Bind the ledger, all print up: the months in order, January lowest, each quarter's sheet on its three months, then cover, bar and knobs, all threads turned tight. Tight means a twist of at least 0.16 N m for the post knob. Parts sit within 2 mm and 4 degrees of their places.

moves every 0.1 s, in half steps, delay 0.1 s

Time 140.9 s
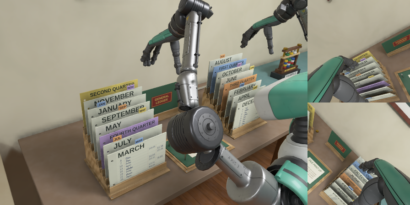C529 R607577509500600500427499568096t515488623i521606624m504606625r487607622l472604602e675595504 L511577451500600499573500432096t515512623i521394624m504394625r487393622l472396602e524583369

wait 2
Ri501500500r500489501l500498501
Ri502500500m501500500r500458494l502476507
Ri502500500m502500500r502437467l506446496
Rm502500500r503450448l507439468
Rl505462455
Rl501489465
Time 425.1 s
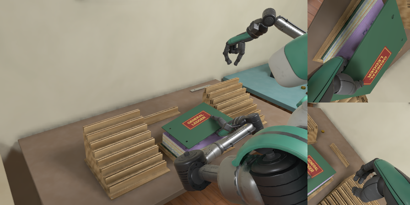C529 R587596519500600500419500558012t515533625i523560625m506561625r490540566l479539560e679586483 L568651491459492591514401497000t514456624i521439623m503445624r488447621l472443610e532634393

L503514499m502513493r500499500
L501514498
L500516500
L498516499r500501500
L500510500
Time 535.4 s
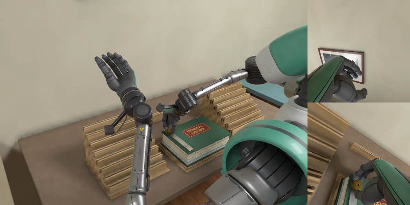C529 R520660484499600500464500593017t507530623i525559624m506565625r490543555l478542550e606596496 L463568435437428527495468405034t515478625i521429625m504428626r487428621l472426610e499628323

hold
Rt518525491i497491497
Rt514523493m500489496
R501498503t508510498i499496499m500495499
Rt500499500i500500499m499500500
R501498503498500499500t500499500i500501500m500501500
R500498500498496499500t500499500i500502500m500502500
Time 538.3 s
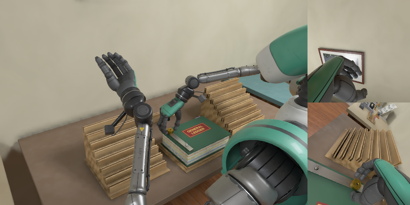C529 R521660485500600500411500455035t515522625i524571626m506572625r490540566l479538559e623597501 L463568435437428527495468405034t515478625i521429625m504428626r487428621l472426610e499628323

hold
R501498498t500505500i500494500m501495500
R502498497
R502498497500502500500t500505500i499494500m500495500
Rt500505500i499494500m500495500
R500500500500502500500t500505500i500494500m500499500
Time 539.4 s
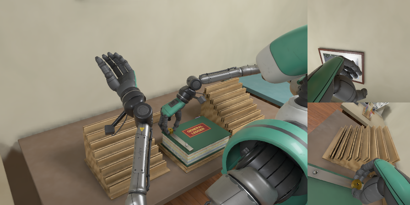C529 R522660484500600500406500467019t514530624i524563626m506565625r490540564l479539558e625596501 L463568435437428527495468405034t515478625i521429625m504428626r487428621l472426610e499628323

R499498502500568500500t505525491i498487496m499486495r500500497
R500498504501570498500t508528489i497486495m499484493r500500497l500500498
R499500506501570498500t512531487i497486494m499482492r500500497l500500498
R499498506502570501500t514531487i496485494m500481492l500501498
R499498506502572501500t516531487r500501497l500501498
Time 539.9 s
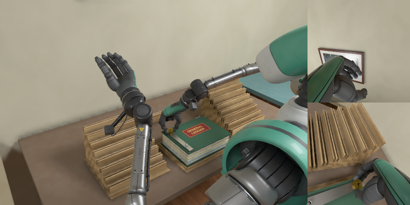C529 R521660483500600499403500523016t507531623i525559625m506566626r490540560l479539554e625591501 L463568435437428527495468405034t515478625i521429625m504428626r487428621l472426610e499628323

R500498509503568499500t516531487i496487495m499480491l500501498
R501498510501546498500
Rt521531487i497490496m497479490r499501499l500501499
Rt523532486i497491496
hold
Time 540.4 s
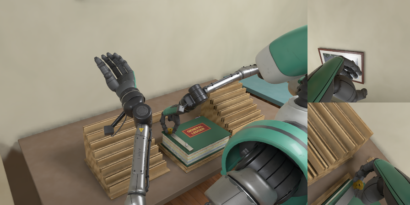C529 R521660483499600499417500556014t514532624i524555624m507567626r490541557l478541551e619593500 L463568435437428527495468405034t515478625i521429625m504428626r487428621l472426610e499628323

Rt502519492i498494498m499484493r500501499
Rt493492504i500497499m501498499r501500500
Rt491480507i501499500m501507502
Rt491480507i501500500m501508502r500499500
Rt491479507i500501500m501507502
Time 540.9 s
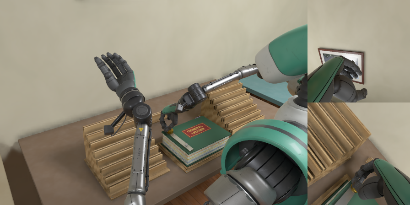C529 R520659484499600500418499557000t528549618i524557624m506564625r491541557l478541551e619593500 L463568435437428527495468405034t515478625i521429625m504428626r487428621l472426610e499628323

Rt491480506i500502499m500505500
Rt490474506i500507500m500506500r500500502l500499501
Rt487464506i501513500m500509499r500500504l500500503
Rt484457505i500516501m500509499r500499503l500499503
Rt483465500i499512501m500505500r500499506l501499506
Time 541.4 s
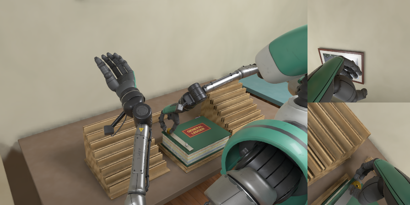C529 R521660484500600500419500558034t521523624i525568624m506576626r490541559l478541553e619593500 L463568435437428527495468405034t515478625i521429625m504428626r487428621l472426610e499628323

Rt495495500m500501500
Rt501509500m500499500r500500504
Rt504514501l500500502
Rm500499500r500500502
hold
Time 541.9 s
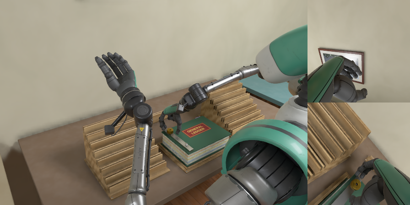C529 R521660484500600500418500558048t514514624i524577625m506578625r490540565l479540559e620593500 L463568435437428527495468405034t515478625i521429625m504428626r487428621l472426610e499628323

hold
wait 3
R500498500
hold
R500492500
R500488500
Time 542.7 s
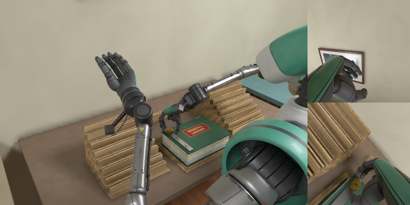C529 R521660484500600500418500558046t514516624i524577625m506578625r490540566l479540560e619593500 L463568435437428527495468405034t515478625i521429625m504428626r487428621l472426610e499628323

R500478500
R501468498
R504452493500492500500e509474500
R509440489500482500500
R519434479500464500500
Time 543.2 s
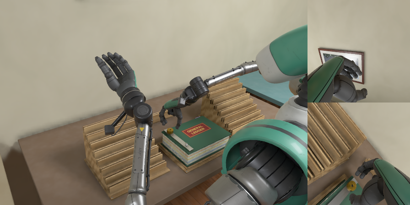C529 R522652484500600500416500555046t514516624i524577625m506578625r490540566l479540560e621590501 L463568435437428527495468405034t515478625i521429625m504428626r487428621l472426610e499628323

R530434467500448500500
R533434461500438500500
R533438461498436499500
R530442464498440499500e539482499
R527450469497450501500
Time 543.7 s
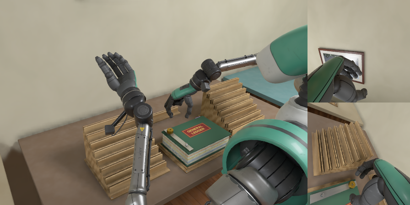C529 R529635475500600501401500510046t514516624i524577625m506578625r490540566l479540560e632585501 L463568435437427527495468405034t515478625i521429625m504428626r487428621l472426610e499628323

R515468481497470501500
R507490492498488499500
hold
hold
hold
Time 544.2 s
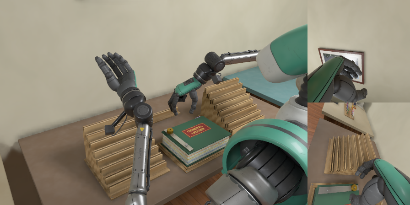C529 R532630472500600500400500492046t514516624i524577625m506578625r490540566l479540560e636583501 L463568435437428527495468405034t515478625i521429625m504428626r487428621l472426610e499628323

hold
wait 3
B501501503
B503502511
R498498499 B505504523
B508506536
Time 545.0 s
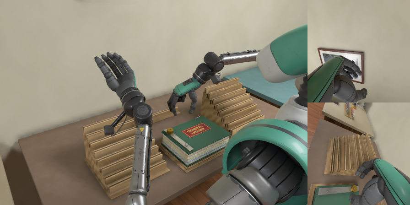C529 R531630471500600500400500491046t514516624i524577625m506578625r490540566l479540560e634583502 L462568434436427527497468405034t515478625i521429625m504428626r487428621l472426610e499628322

R497500498 B511508548
B514509558
B516511567
B518512574
B518514578
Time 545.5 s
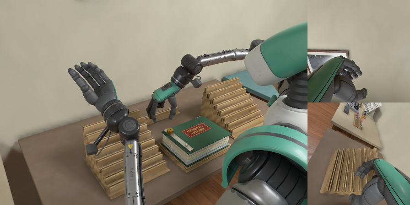C529 R511630459500600500403500476046t514516624i524577625m506578625r490540566l479540560e605583506 L449568412433428517511468406034t515478625i521429625m504428626r487428621l472426610e504628305

B518514581
B519514582
B519513580
B518513575
B516512570
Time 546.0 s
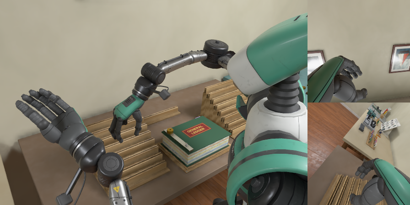C529 R479630427500600500415500447046t514516624i524577625m506578625r490540566l479540560e558583501 L434568363431428495539468414034t515478625i521429625m504428626r487428621l472426610e518628281

B515511562
B512509553
B510507541
B507505529
B504503516
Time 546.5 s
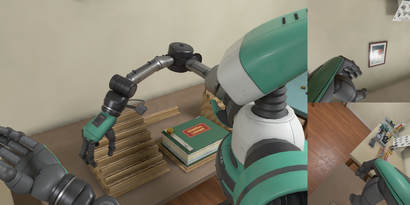C529 R463630401500600500428500431046t514516624i524577625m506578625r490540566l479540560e525583490 L433568329434428481556468424034t515478625i521429625m504428626r487428621l472426610e532628266

hold
hold
hold
hold
hold
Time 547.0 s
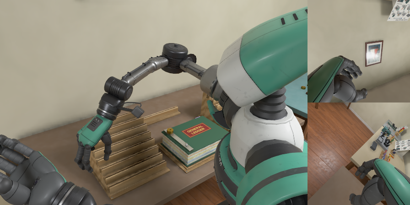C529 R462630397500600500430500429046t514516624i524577625m506578625r490540566l479540560e521583488 L434568325434427479559468426034t515478625i521429625m504428626r487428621l472426610e534628264

hold
hold
hold
R499488526
R493480553
